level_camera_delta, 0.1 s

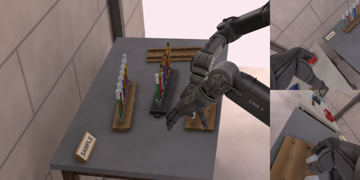R 134 1084 1423, 0 100 -1, -63 0 -78, 25, tips 12 21 104, 20 58 105, 5 58 105, -8 33 55, -18 33 50. L 80 812 1006, 0 100 0, 97 0 -22, 81, tips 13 10 103, 18 -89 104, 3 -90 105, -11 -90 102, -24 -88 86. Base. Camera 1929, -5 56 83, 100 9 0

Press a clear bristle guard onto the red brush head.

R500500500500500500492t500505500i500496500m500496500r500500499l500500500 L500500500 B500500500
